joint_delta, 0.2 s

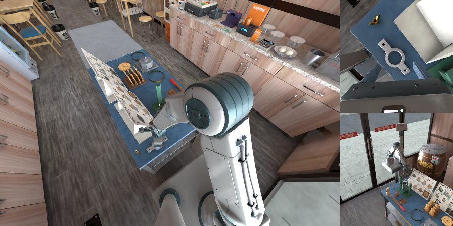R joints -79 39 16 121 -14 19 -44, 25 437 832, -9 5 -99, 52 85 -1, 91. Torso joints 537. Base. Head 56 59. Camera -38 207 1533, 29 43 -85, 83 -56 0

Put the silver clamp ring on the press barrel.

R496506496499499495502500 B500500500
